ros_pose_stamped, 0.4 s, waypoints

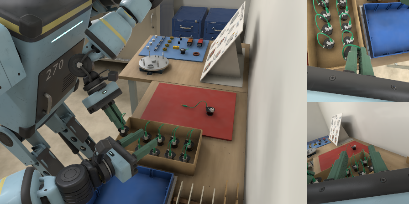R 460 -192 179, 50 87 0, 87 -50 0, 43. L 343 -106 135, 59 -21 -78, -33 -94 0, 6. Base. Camera 644 -653 667, -26 76 -60, 95 30 -4
right_pose: {position: {x: 0.4595, y: -0.1921, z: 0.1793}, orientation: {x: -0.612, y: -0.354, z: -0.613, w: 0.352}}
right_gripper: {position: 0.0433}
left_pose: {position: {x: 0.3428, y: -0.1057, z: 0.1348}, orientation: {x: 0.929, y: -0.159, z: 0.329, w: 0.057}}
left_gripper: {position: 0.0059}
base: {forward: 0.0000, left: 0.0000, turn_left: 0.000}

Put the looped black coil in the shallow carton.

right_pose: {position: {x: 0.4601, y: -0.1916, z: 0.1809}, orientation: {x: -0.612, y: -0.354, z: -0.614, w: 0.351}}
left_pose: {position: {x: 0.3443, y: -0.1070, z: 0.0698}, orientation: {x: 0.928, y: -0.159, z: 0.331, w: 0.057}}
left_gripper: {position: 0.0004}
base: {forward: -0.0001, left: -0.0002, turn_left: 0.000}
